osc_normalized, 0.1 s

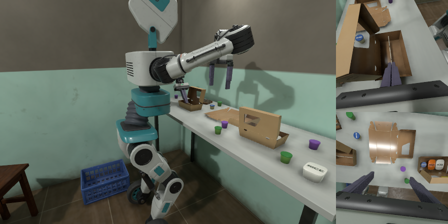R 398 -188 233, 0 0 -100, 0 -100 0, 128. L 418 209 36, 2 -58 -82, -100 -5 0, 1. Base. Camera -257 -946 390, 38 87 -31, 91 -41 -1

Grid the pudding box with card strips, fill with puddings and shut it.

[0.000, 0.000, 0.000, 0.000, 0.000, 0.000, -1.00, -0.003, 0.001, -0.015, 0.000, 0.000, 0.000, 1.00, 0.000, 0.000, 0.000]
